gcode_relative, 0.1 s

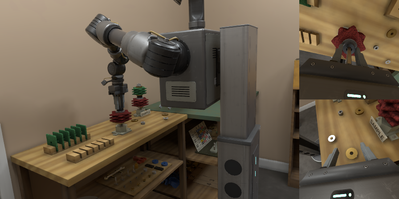R 469 -441 58, 14 75 -64, 98 -19 0, 68. L 520 -34 148, 0 1 -100, 1 -100 -1, 36. Base. Camera -313 910 418, 55 -82 -19, -84 -55 -6

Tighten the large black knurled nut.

T2 G91 G1 X0.2 Y0.3 Z-0.1 A0.0 B0.2 C-12.8 S32.1
